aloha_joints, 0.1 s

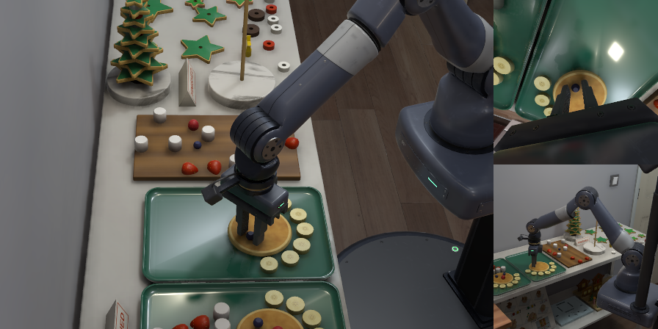R joints -15 51 70 0 60 -15, 581 136 31, 0 0 -100, 50 -87 0, 24. Torso joints 505. Base. Camera 987 1022 1081, -30 -68 -68, -93 36 5
[-0.255, 0.892, 1.215, -0.001, 1.039, -0.265, 0.22, 0.505, 0.000, 0.000, 0.000]

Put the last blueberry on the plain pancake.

[-0.255, 0.872, 1.208, -0.001, 1.066, -0.266, 0.22, 0.505, 0.000, 0.000, 0.000]
